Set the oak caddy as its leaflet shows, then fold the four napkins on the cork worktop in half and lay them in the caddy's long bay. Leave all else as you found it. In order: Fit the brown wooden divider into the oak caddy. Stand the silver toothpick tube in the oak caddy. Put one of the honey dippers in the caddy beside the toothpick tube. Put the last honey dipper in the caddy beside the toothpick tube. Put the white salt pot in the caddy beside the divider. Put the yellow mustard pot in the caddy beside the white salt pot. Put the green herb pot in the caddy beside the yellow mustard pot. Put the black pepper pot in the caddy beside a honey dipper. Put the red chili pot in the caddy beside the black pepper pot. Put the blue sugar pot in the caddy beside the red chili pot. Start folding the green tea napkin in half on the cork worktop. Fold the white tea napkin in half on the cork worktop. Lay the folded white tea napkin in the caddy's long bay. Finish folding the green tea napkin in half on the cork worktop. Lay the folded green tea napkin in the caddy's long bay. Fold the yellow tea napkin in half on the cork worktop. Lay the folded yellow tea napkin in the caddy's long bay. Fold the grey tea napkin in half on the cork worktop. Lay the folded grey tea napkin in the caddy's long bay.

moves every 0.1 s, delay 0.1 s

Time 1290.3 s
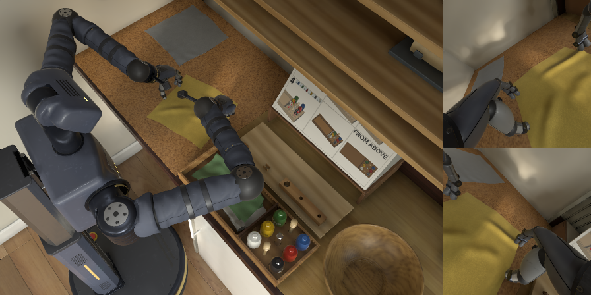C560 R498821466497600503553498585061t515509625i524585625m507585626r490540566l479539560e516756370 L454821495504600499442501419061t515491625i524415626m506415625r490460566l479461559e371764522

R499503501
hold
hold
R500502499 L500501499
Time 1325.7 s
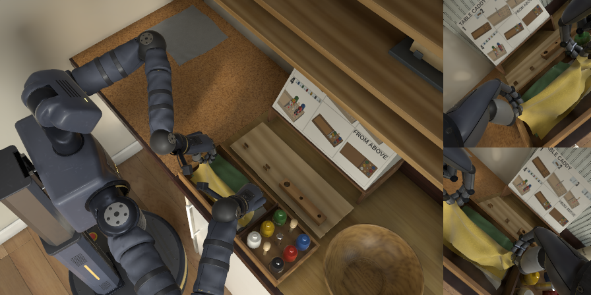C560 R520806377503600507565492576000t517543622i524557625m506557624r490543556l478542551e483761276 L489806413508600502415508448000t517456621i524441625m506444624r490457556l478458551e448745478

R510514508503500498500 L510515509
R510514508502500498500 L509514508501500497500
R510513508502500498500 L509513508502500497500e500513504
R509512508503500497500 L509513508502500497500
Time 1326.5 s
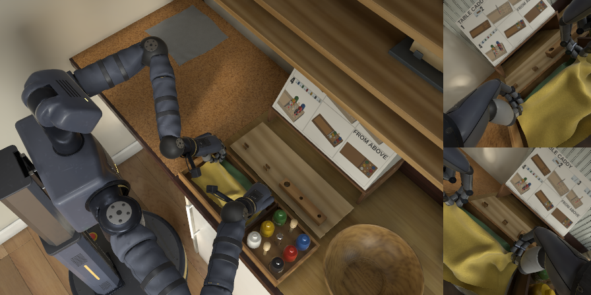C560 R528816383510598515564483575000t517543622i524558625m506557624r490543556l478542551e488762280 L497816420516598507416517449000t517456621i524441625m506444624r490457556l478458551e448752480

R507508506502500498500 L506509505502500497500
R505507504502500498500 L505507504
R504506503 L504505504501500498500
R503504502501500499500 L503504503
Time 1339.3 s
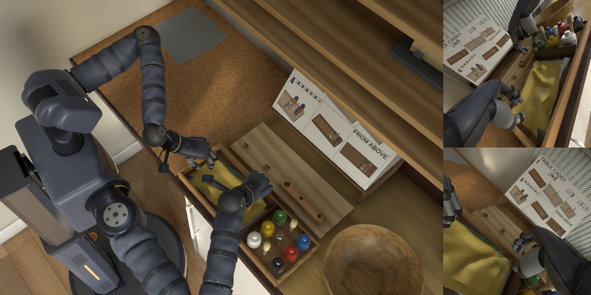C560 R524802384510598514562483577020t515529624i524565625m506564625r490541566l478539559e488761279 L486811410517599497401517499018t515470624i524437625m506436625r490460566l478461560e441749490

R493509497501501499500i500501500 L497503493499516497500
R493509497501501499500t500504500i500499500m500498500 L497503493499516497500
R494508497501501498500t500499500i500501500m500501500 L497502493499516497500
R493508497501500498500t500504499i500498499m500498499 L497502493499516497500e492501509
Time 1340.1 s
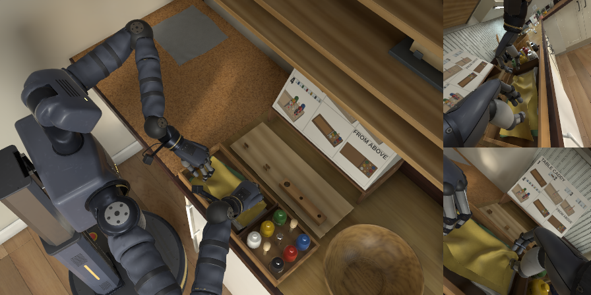C560 R519810382514598517562478575017t515531624i524563625m506562625r490541566l478539559e482761276 L484813403521597485414525543018t515470624i524437625m506436625r490460566l478461560e434752498

R496511498 L498507496499508498500
R497513499 L499510497499505499500
R499514500 L500512499
R500513500 L500511500
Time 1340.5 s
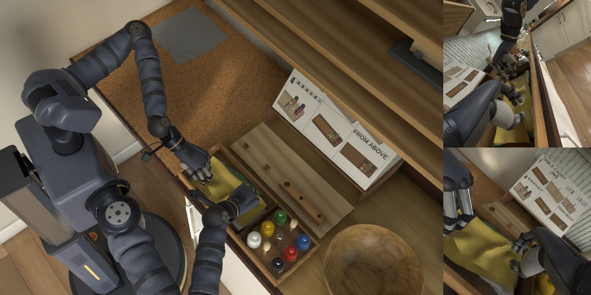C560 R517814381515597518563477575017t515531624i524563625m506563625r490541566l478539559e482761275 L483816401521596482419528552018t515470624i524437625m506436625r490460566l478461560e434754498

R500511500 L500510500
R500508500 L500507499
R500505500 L499504499
R500502500 L499502500
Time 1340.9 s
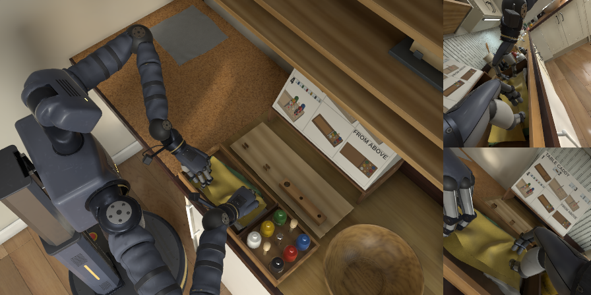C560 R518819381515597518563477575017t515531624i524563625m506563625r490541566l478539559e483762276 L483820401521596482419528552018t515470624i524437625m506436625r490460566l478461560e434758498

hold
hold
hold
R500500500 L500500500500501500500
R500501500 L500501500
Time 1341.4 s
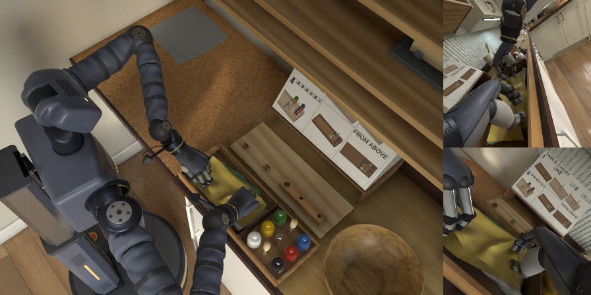C560 R518819381515597518563477575017t515531624i524563625m506563625r490541566l478539559e483762276 L483821401521596481420528552018t515470624i524437625m506436625r490460566l478461560e434759499

R500503500 L500502499501502499500
R500504500 L499504499501504499500i500499500
R500504500 L499505499500505499500
R500505500 L499505499500505498500
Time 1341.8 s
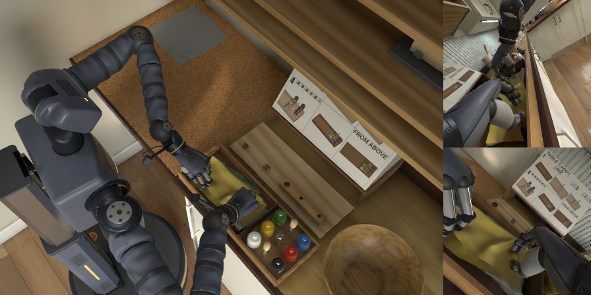C560 R518821381515597518563477575017t515531624i524563625m506563625r490541566l478539559e483762276 L483822401521596481422528556018t515470624i524436625m506436625r490460566l478461560e434759499

R499506500 L499505498501505498500
R500505500 L499505498501505498500
R500504500 L499504499500504499500
R500503499 L499503500500503499500
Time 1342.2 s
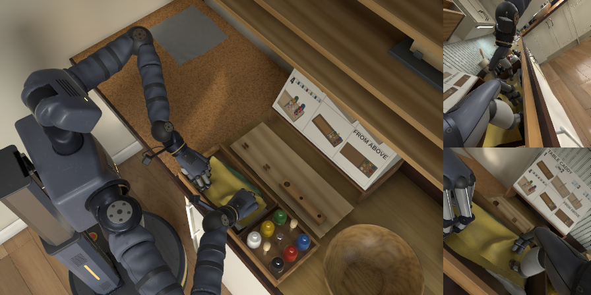C560 R518823381515597518563477575017t515531624i524563625m506563625r490541566l478539559e484762277 L483824400522596481427530562018t515470624i524436625m506436625r490460566l478461560e434761499

R500502499 L499502501
R501501498 L499502502500501500500t500502501
R502500496 L498502502
R503500495 L498502503
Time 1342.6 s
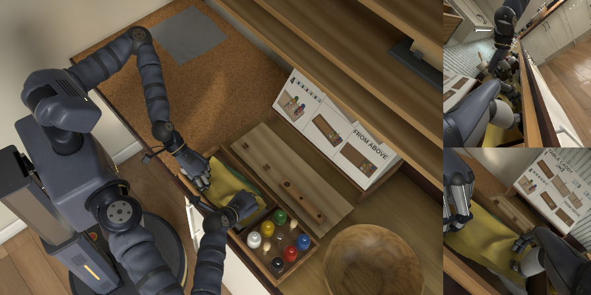C560 R518824380515597518563477575017t515531624i524563625m506563625r490541566l478539559e483762276 L482824400523595480429530564016t515468624i524436625m506436625r490460566l478461560e433760499

R502500496 L497502504t500505501
R502500496 L497502505t499506501e496497504
R502500495 L497502505
R502500495 L497501504t499507501
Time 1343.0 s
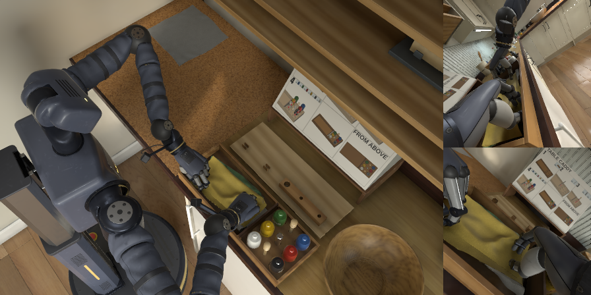C560 R519824379515597518562477575017t515531624i524563625m506563625r490541566l478539559e482762275 L481824401523595480429530564015t516467624i524436625m506436625r490460566l478461560e432760500

R502500496 L497501503t499508501
R502499497 L498500503t499508501
R501496498 L499497503
R501493499 L499494502t500507502
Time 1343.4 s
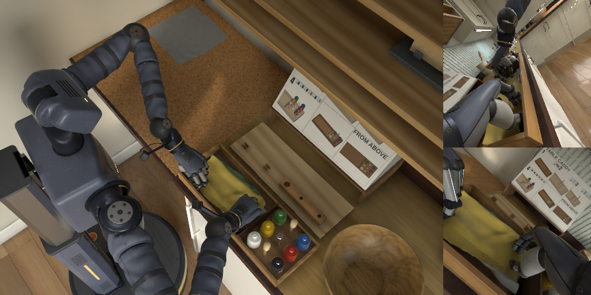C560 R520823377515597518563477575017t515531624i524563625m506563625r490541566l478539559e479761274 L480824403522595480429530564019t515471624i524436625m506436625r490460566l478461560e430759502

R500489500 L499489501t500504501
R500487500 L499486500t501498500m500499500
R500486501 L500486501500498500500t501495499
R500486502t500499500i500501500m500501500 L501486504501495501500t500496499i500499500m500499500
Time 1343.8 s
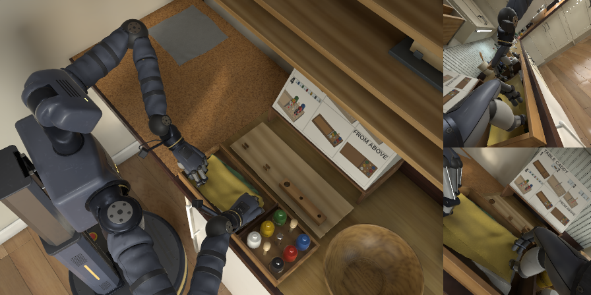C560 R520819376515597518563477575017t515531624i524563625m506563625r490541566l478539559e478761273 L480820403522595480429530564024t515475625i524436625m506436625r490460566l478461560e430755502

R500485504499500501500 L501487507502491502500m500499500
R500486506498500502500t500498500i500502500m500503500 L500487509502488503500t500501500i500498500m500498500
R500487507498500502500 L500488511502486503500t500501500e500486497
R500487508497500502500t500497500i500503500m500503500 L501488513502484503500t500502500i500498500m500498500e500484497
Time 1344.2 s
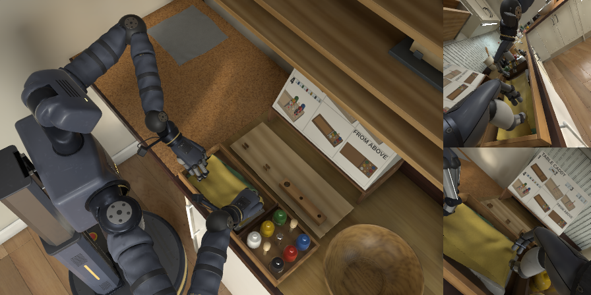C560 R520813378513598516563480575021t515529624i524565625m506565625r490541566l478539559e480761274 L480814407522596485419526553023t515472624i524434625m506434625r490460566l478461560e429749501

R500486508497500502500i500502500 L501488513502483504500
R500486508497500502500t500497500i500503500m500502500 L501488513502483504500t500502500i500498500m500498500
R500486508498500502500 L501488513502483504500
R500487507498500502500t500498500i500502500m500502500 L501489513502484504500t500502500i500498500m500498500
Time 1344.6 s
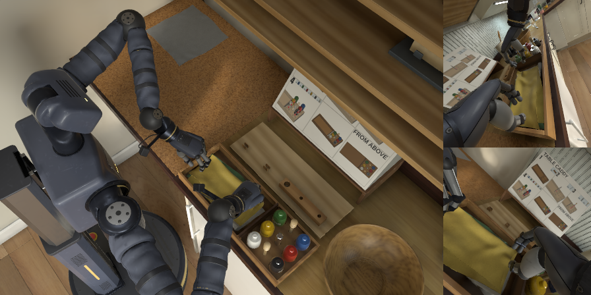C560 R520807381510599512564484576025t515527624i524567625m506567625r490541566l478539559e485761277 L481809412520598492409521535026t515474624i524433626m507433625r490460566l478461560e430744500

R501489506498500502500 L501490512501485504500
R501490506498500501500 L501491510501487504500
R500493505498500501500m500501500 L501494508501491503500
R500495503 L501496505501494501500
